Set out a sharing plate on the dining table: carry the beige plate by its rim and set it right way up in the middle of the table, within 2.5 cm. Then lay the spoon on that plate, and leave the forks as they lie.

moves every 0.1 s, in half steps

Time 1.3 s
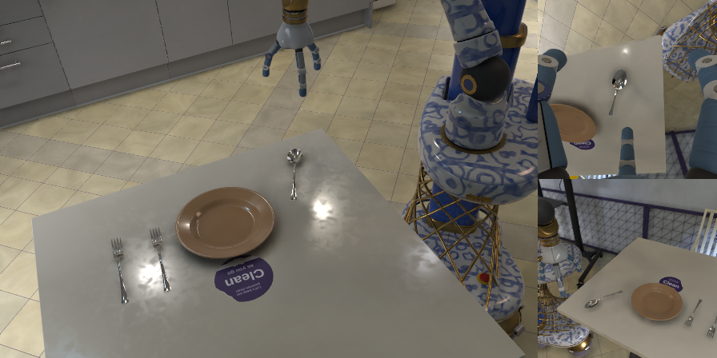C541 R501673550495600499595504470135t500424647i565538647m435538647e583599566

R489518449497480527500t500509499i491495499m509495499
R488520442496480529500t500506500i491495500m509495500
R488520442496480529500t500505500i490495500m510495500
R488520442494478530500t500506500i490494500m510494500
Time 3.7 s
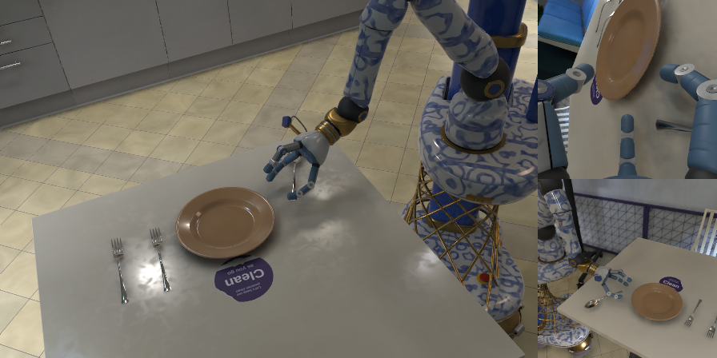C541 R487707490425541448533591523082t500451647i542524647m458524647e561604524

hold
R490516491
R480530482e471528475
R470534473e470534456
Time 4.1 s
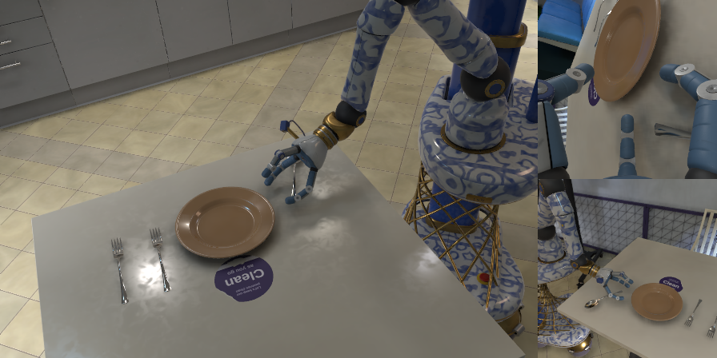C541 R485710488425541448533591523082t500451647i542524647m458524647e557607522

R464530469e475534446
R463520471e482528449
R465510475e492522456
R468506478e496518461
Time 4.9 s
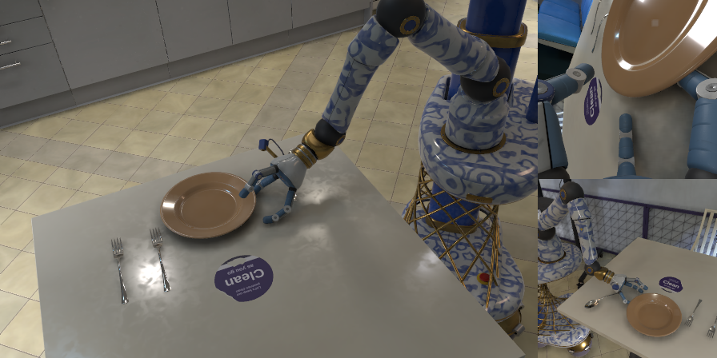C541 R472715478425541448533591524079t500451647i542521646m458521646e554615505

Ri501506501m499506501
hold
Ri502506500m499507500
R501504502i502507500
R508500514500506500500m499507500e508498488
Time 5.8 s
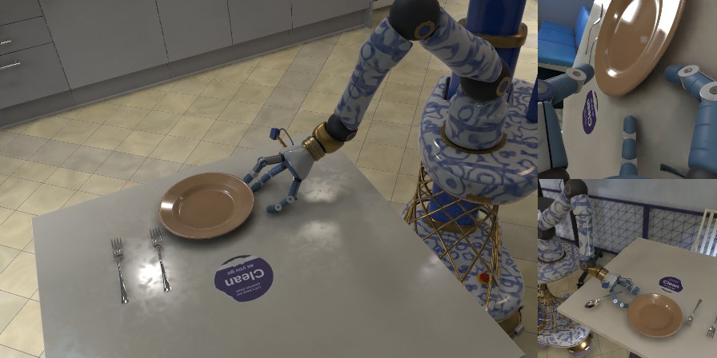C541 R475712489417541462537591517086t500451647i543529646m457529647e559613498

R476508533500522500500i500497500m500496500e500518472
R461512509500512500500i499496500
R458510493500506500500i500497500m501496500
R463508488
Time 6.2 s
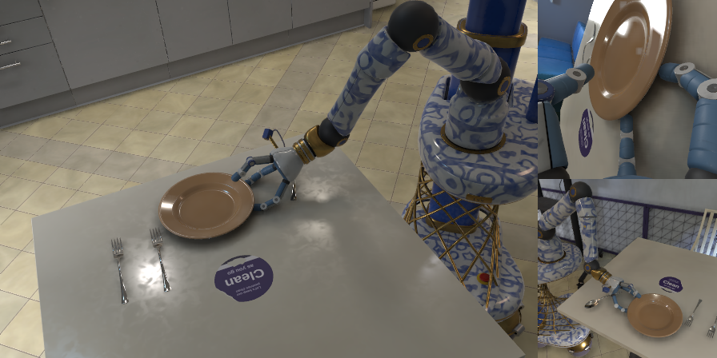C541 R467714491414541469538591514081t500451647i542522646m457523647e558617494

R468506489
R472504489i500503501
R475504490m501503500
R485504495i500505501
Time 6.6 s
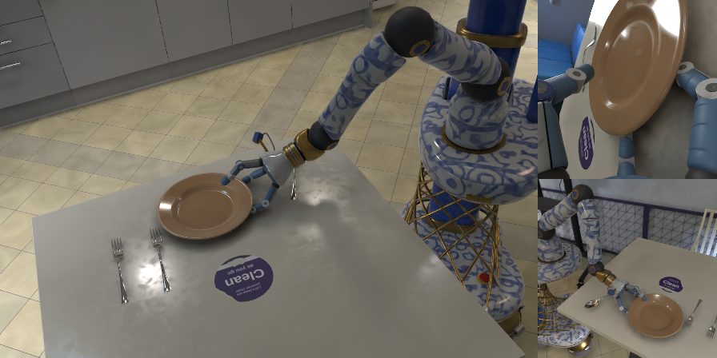C541 R462714489414541469538591514080t500451647i542521647m458522647e556619493

Rm500504500
Ri501506500
Ri501506500
Rt500511500i500499500m500499500
Rt500515502
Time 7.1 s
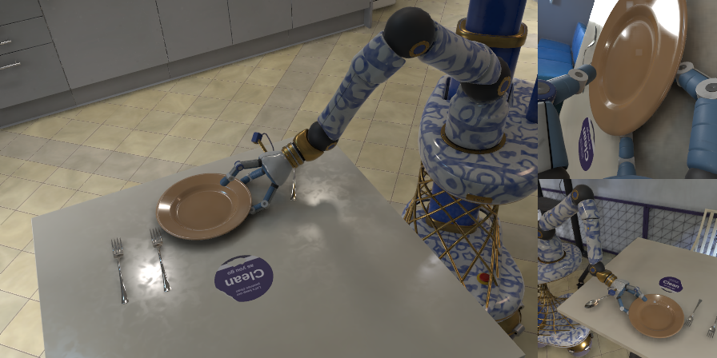C541 R461715489414541469538591514076t500457647i542521647m458521646e556620493

Rt500518501
Rt500526493i500502500m500502500
Rt500529488i500504501m500504500
Rt500526488i499505501m500505501
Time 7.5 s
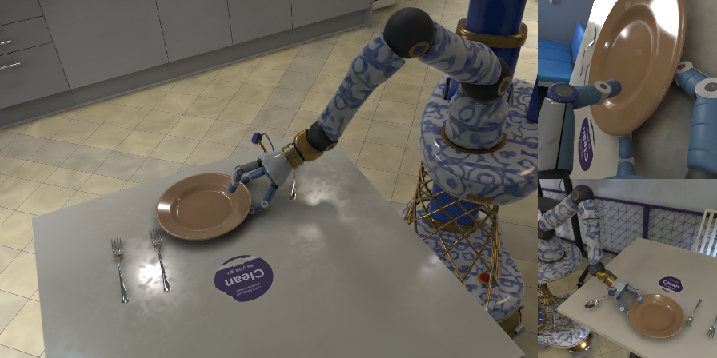C541 R461715489414541469538591514054t500488640i542520647m458521646e556620493

Rt500521490i499507501m500507501
R500502500t500518490i499507500m501507500
Rt500517489i499508500m501507500
Rt500516488
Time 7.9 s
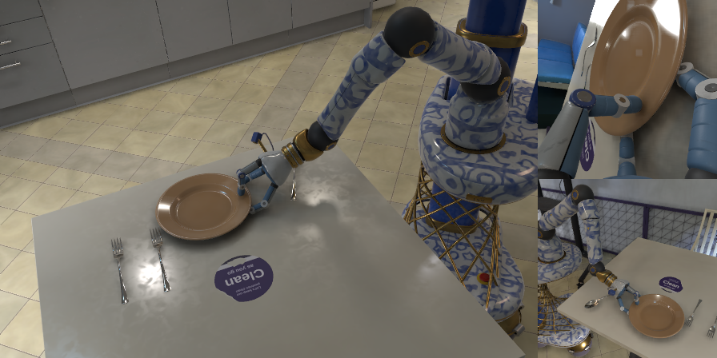C541 R461714488414540469538592514055t500511628i542522647m458523647e556620493

hold
Rt500515483i500497500m500497500
Rt500517480i500494499m500494499
Rt500516482i500491499m500491499
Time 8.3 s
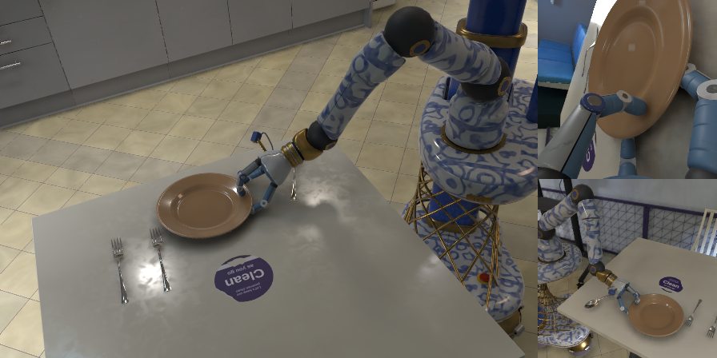C541 R461714488414540469538592514059t500515627i542525647m458525646e556619493

Ri500488499m500488499
R505502502499500503500i500485499m500485499
R505494502497500510500i499483498m501483498
R505486502496500512500
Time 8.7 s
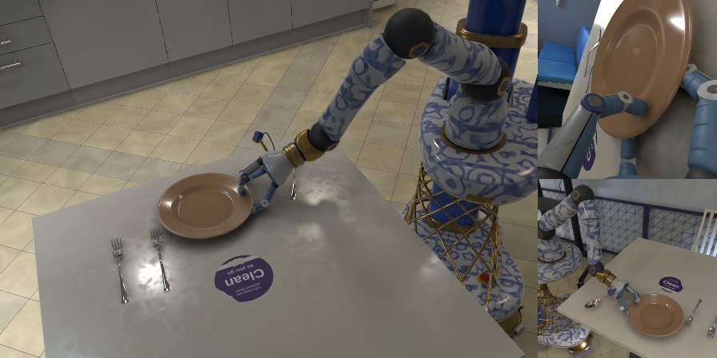C541 R461713489412537469534593513061t500515627i542526647m458526646e556620493

R505478502494500513500
R503472503494500513500
R503470501494500513500
R505460496494500513500
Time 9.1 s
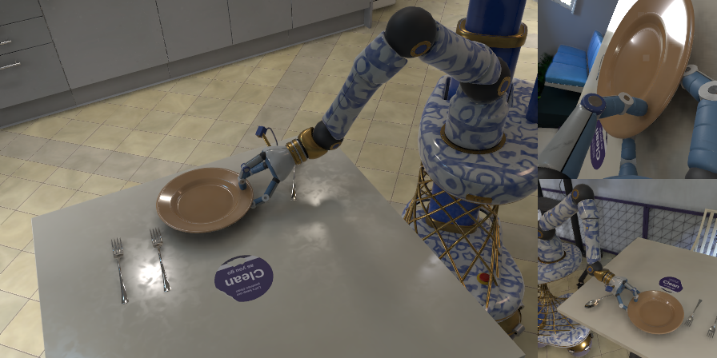C541 R462707489410528467527596509062t500516627i542527647m458527646e557619493

R508452493496500512500
R507458491496500512500
R506470489497500510500e516498481
R505482490
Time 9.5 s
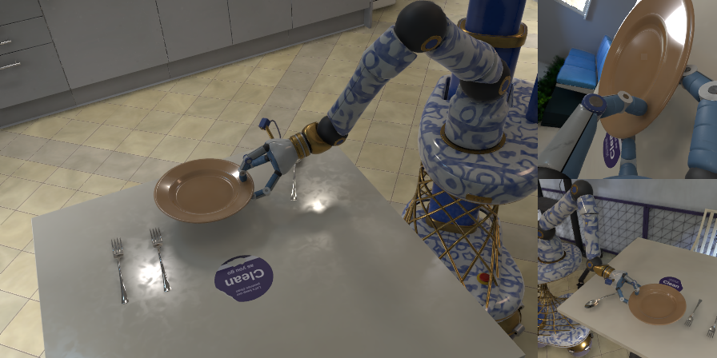C541 R464699486408523467521597508062t500515627i542527647m458527646e561616491

hold
hold
hold
R506496483499498503500
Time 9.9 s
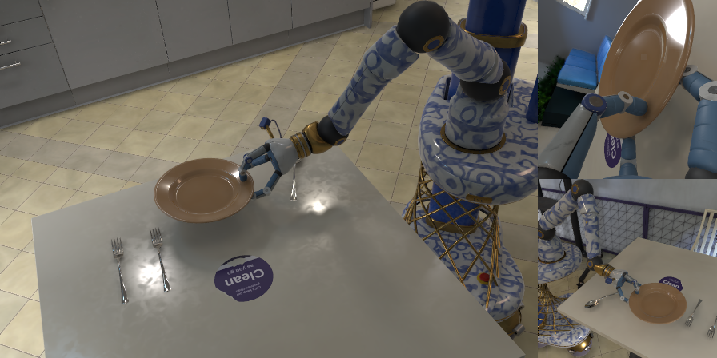C541 R464699486408522467521597508062t500516627i542527647m458527646e562616491

R515494462498496501500
R526492439501494497500
R531492426502492495500e540488471
R537494413501490497500e546496459
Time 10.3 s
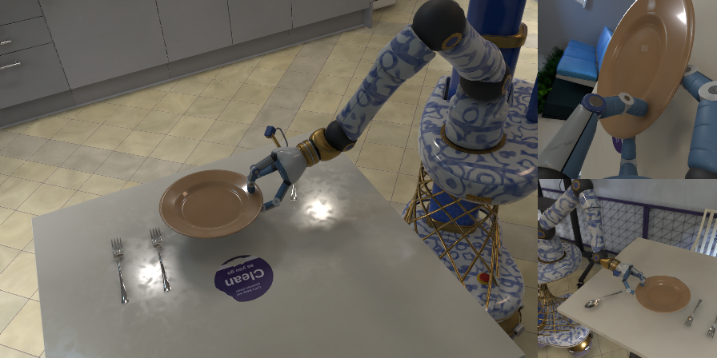C541 R469698472411526463524597510063t500516627i542528647m458528646e568613487

R540498405500488500500e550504451
R540502405500488500500e549510449
R541508407500488500500
R537520413500490500500e536520454
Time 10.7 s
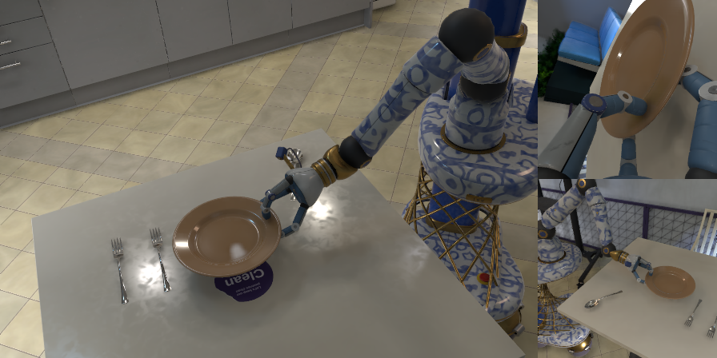C541 R477699453414527456524596513062t500515627i542527647m458528646e578615477

R531530424501492497500e532530451
R522536446501494497500e519532460
R511536472501496497500e504526477
R503530490502498495500e498516488
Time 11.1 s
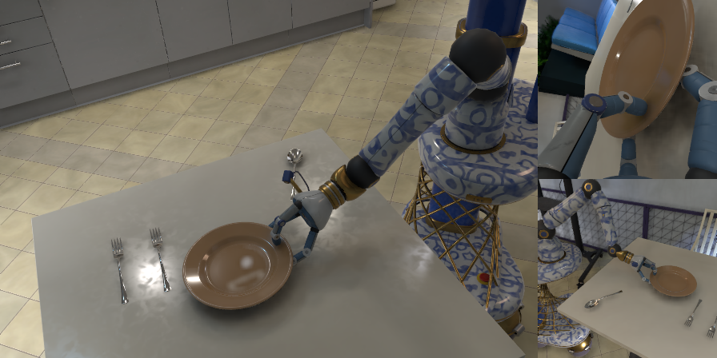C541 R482708441418532453528595516062t500516627i542527647m458528646e582621469

R501520497504500494500e495504498
R498516501505500492500e493498505
R498514501503500492500
R498508501
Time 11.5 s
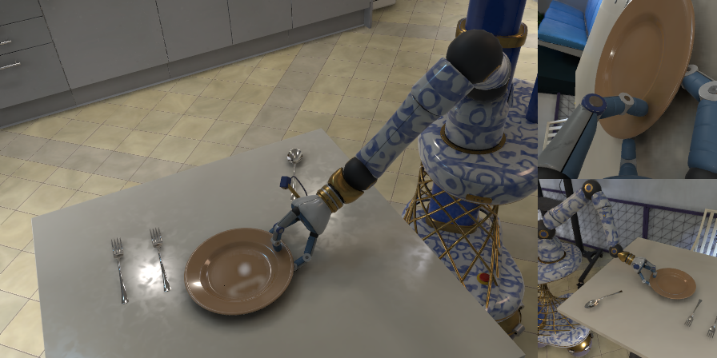C541 R482712441420538454533592519063t500517627i542527647m458527646e581622469

R500502500500500500500
R500498500
hold
Rt500500502i510506500m490506500
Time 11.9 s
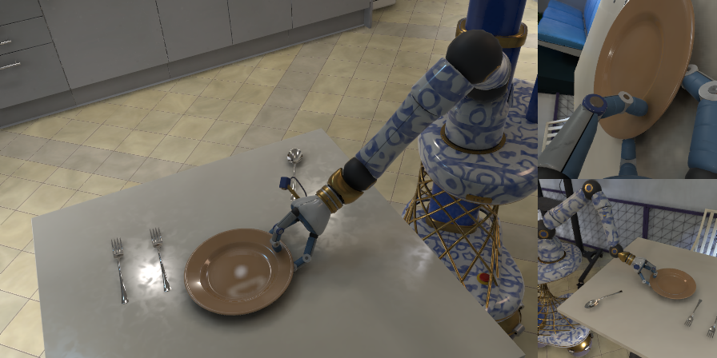C541 R482712441420539454534592519062t500516627i542527647m458527646e580622469

Rt500474520i517510498m483510498
Rt500480516i518510498m482510498
Rt500482511i518509496m481508496
Rt500485504i514507496m488505498
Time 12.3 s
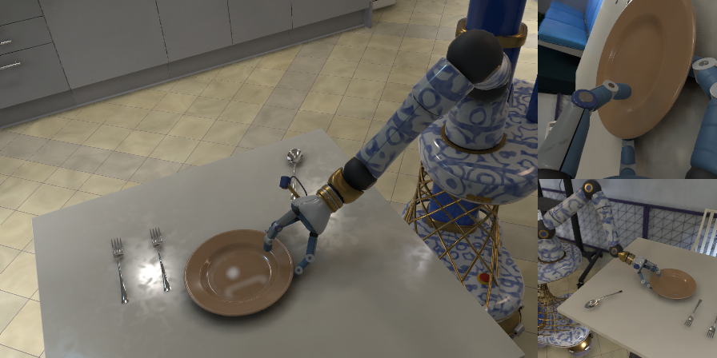C541 R482711441420538454533593519082t500495643i561535645m438536644e580622469

Rt500485504i509506498m494503500
Rt500484504i501505501m504500503
Rt500488504i492504504m510499504
Rt500492503i488503504
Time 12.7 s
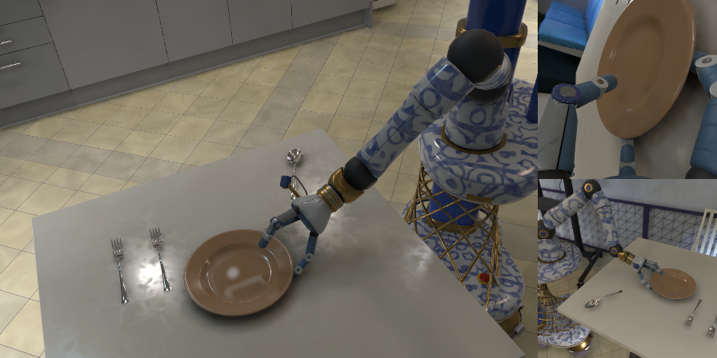C541 R482711441420538454533593519094t500477649i562535646m441535647e581622469

Ri490504503m504501502
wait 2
Rt500499501
R502504499
R513504506i497505500
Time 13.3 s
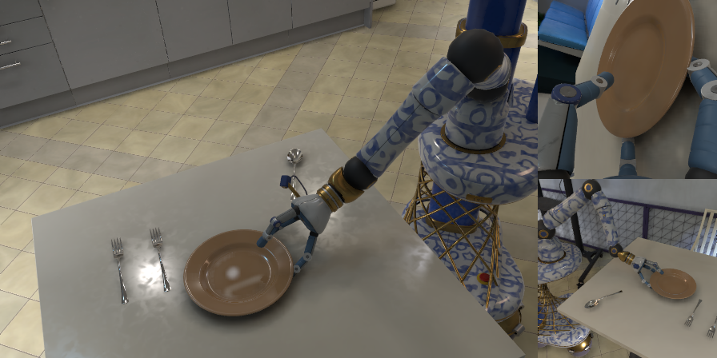C541 R482711441420538454533593519091t500473651i557534649m442535649e581622469

R527502513
R538502522i500506499m500502500
R544500524i503506499m502501501
R544486524i500505500m505500502
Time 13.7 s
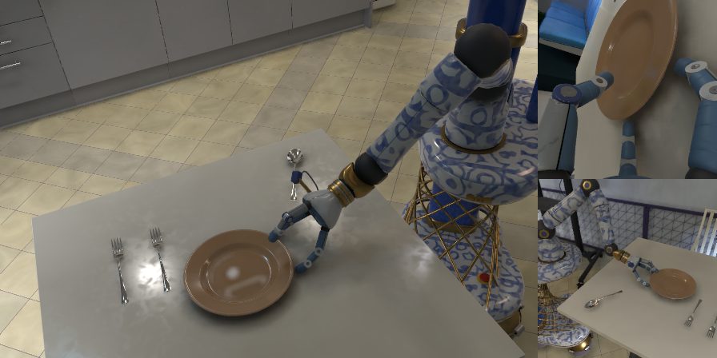C541 R489711445420538454532593519090t500473651i554535649m443536649e584619470

R537474524
R523470515501500497500t500503498i497501500m504499501
R511474506t500505497
R503484503t500505497i498500500
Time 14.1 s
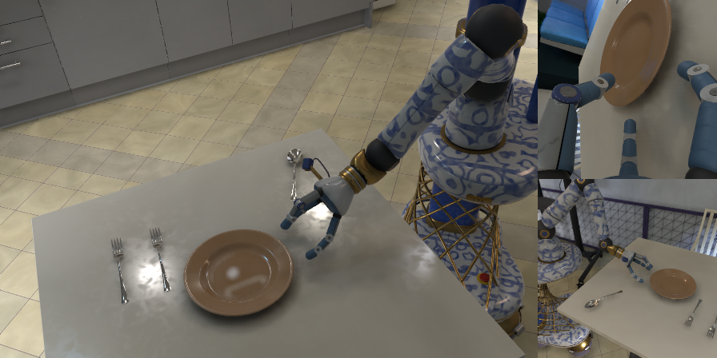C541 R495705448420539454534592519087t500475650i553539649m448535650e589612474

Rt500504498
hold
Rt500502499
R498498501499500498500t500489499i509496498m489501496
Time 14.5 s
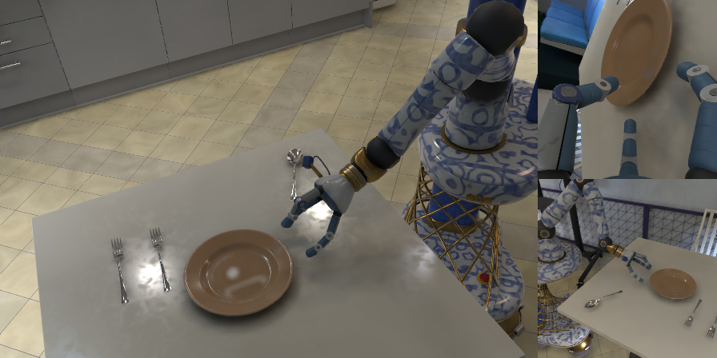C541 R495704448420539454534592520083t500480647i552539649m448535650e589611475

R489490500501502491500t500483492i504493498m494498496
R477482502502504484500t500489488i499492498m499496497
R464474507503504475500t500497488i494494499m506495499
R456468515503506469500t500505492i491495499m509495499
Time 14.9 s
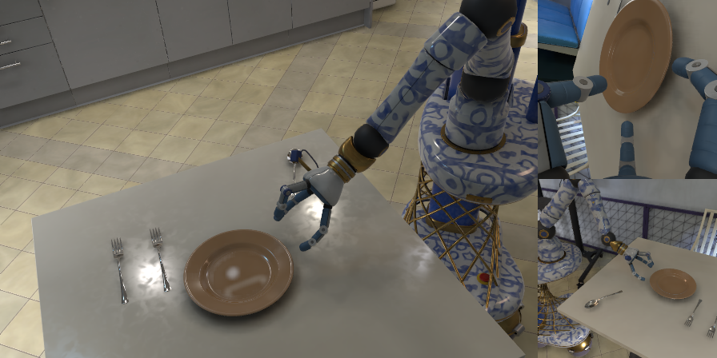C541 R489701449425551457547586520087t500468635i553530647m446531647e587606482

R456466526503508464500i490494500m510495500
R458470531503508464500i490494500m510494500
R467476536504508471500i489494499m511494500
R474482538506508476500i490494495m510494497
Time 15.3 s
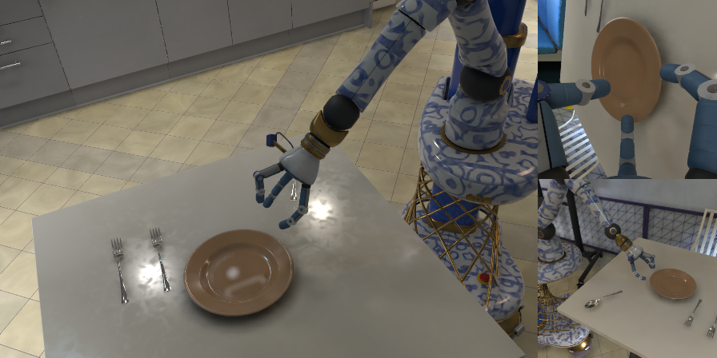C541 R481696456437569464568572518066t500472632i540523646m459524647e578599501

R480488538507508478500i490494491m510494493
R483490545505508474500t500497506i489494488m510494489e442506617
R491492555506510470500t500489509i490494491m511494489e452512604
R503498557506512466500i490494495m510494493e466514578
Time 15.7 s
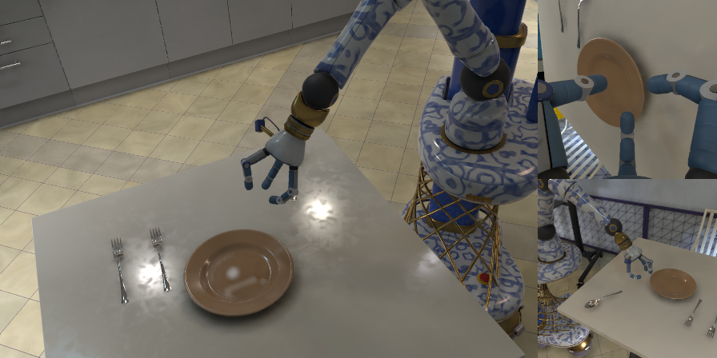C541 R479694467449581472581556515050t500465639i527515634m472516635e567599524

R508502555506512466500i495497499m506497498
R517508554509512467500t500507496i495497496m505497497
R520510552509512469500t500503495i498499499m503498499
R525510548509514469500t500507492i498499500m503498499
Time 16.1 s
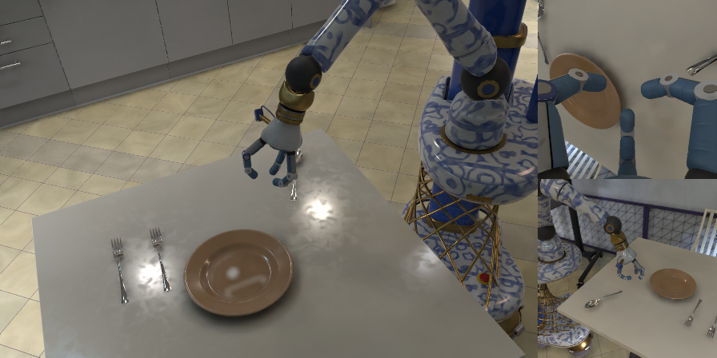C541 R483695479468593482594534509040t500466637i521512632m478513632e564601533

R530512549511516468500t500509495
R533514545514516469500t500507496i494496497m507496497
R534514543514514471500t500511494i485491490m515491490
R537514539514514471500t500501500i499499500m501500500
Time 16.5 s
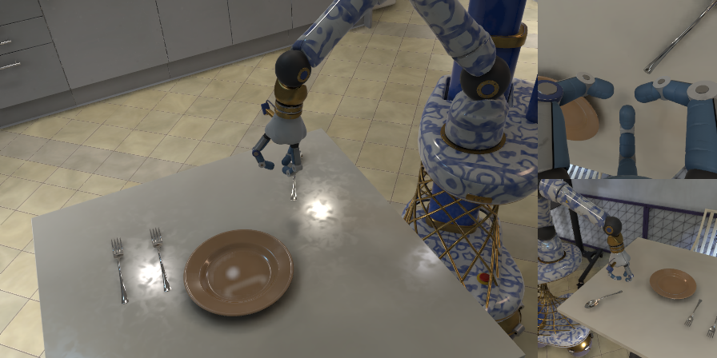C541 R491698490488599493599512500018t500477630i512507627m488507627e562603534

R537512535513514473500t500506498i496498499m503498499
R531512529510510481500t500499503i509505506m491505506
R524510523506506489500i506504503
R515506511
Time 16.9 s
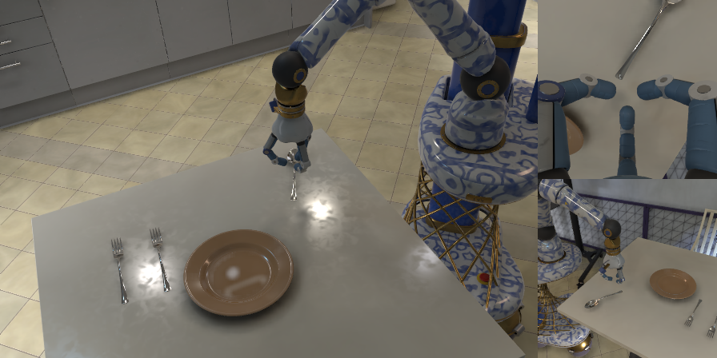C541 R497700496500600500600500493028t500477632i519511632m481511632e561603534

hold
hold
hold
R500516500
R499536498
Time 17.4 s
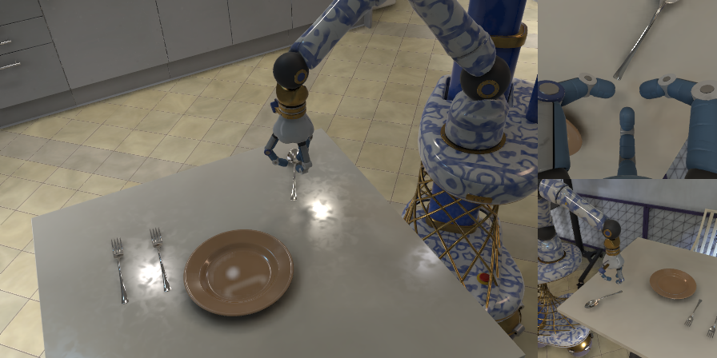C541 R498702496500600500600500493031t500477633i520512632m480512633e561604534

R497554499
R499564498
R499556498
R500542500
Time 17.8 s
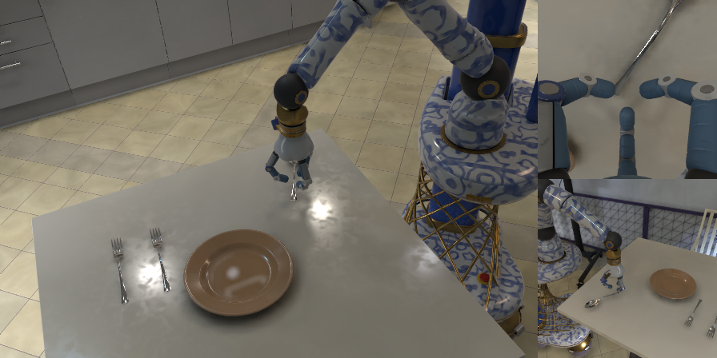C541 R497714495500600500600500494031t500477633i520512632m480512633e555608533

R501532502
R500528500
R500526500
R500522500
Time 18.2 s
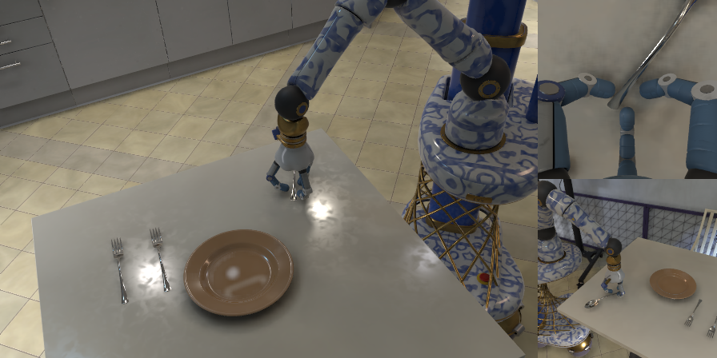C541 R497721495500600500600500494031t500477633i520512632m480512633e553611532

R500512500
hold
hold
R498500501t500506500i496498500m504498500
hold
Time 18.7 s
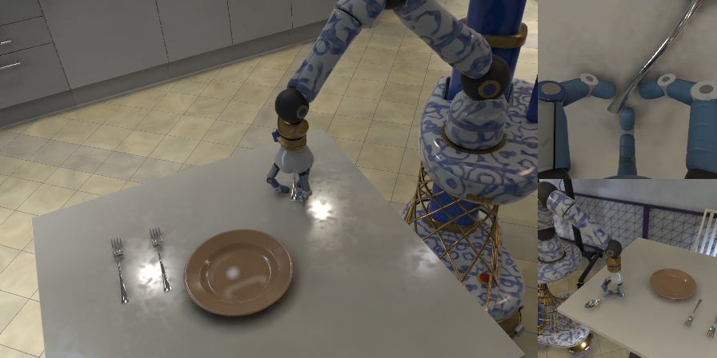C541 R497722495500600500600500494026t500480633i518511632m481511632e552611532

R498498501m504498500
R497498499t500503500i496498500m504498500
Rt500503500i496498500m504498500
R498500501t500503500i496498500m504498500
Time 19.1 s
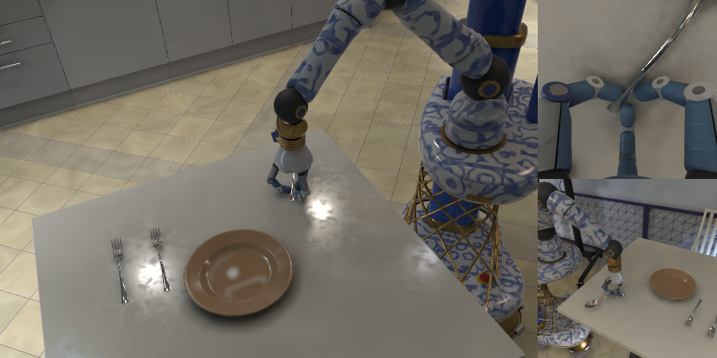C541 R497722495500600500600500494017t500484633i514509632m486509632e552611532

Rt500504500i496497500m504497500
Rt500499500i496497500m504497500
Ri496497500m504497500
Ri496497500m504496500
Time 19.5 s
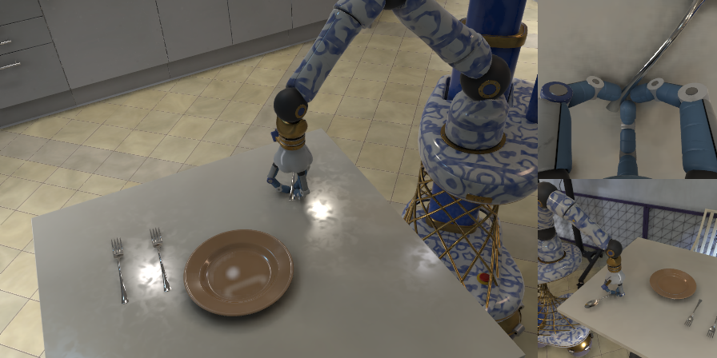C541 R497722495500600500600500494011t500484633i510506633m490507633e552611532

Ri496497500m504497500
Ri496497500m504497500
Ri495497500m505496500
Rt500502499i499499499m501498499
Rt500505497i496497495m504497495
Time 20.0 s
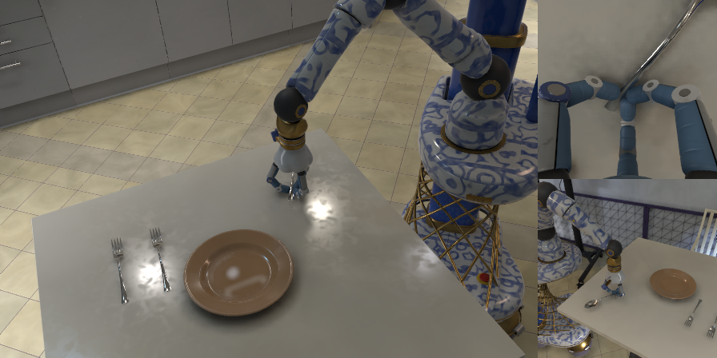C541 R497722495500600500600500494007t500483633i507504634m493505634e552611532

R500500500i496497495m504497495
R500488500i495497496m505496496
R502474499t500505498
R499458498
